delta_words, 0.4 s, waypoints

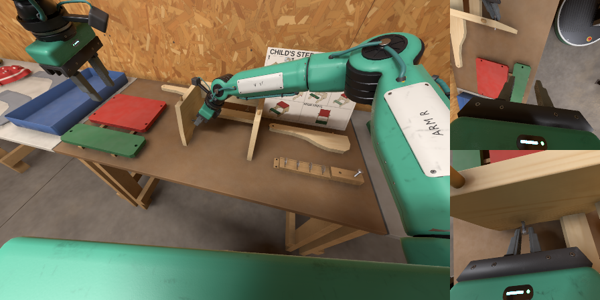R -111 459 533, -53 83 17, 29 0 96, 17. L -299 215 368, 0 99 17, -21 16 -96, 44. Base. Camera 538, 0 77 63, 100 0 0

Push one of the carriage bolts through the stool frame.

R left 12 down 1 away 3 tipaway 0 open 13 L right 0 B500500500
